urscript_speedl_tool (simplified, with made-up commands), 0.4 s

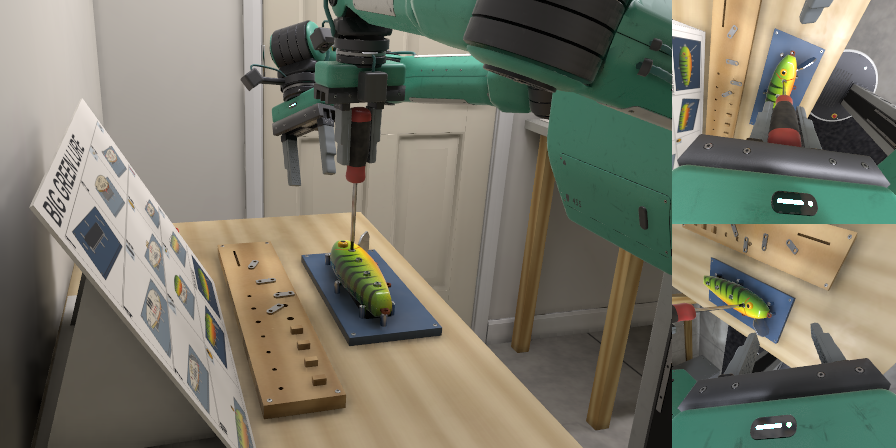R -30 275 992, 13 87 -48, -68 43 59, 70. L 35 212 862, 0 100 0, 91 0 42, 29. Base. Camera 387, 1 34 94, 100 -3 0

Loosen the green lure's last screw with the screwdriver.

right: speedl(in_tool([0.000, 0.000, 0.000, 0.00, 0.00, 0.00]), a=5)
right: rq_move(94)
left: speedl(in_tool([0.000, 0.000, 0.000, 0.02, -0.02, -2.22]), a=5)
left: rq_move(212)
set_base([0.000, 0.000, 0.000])
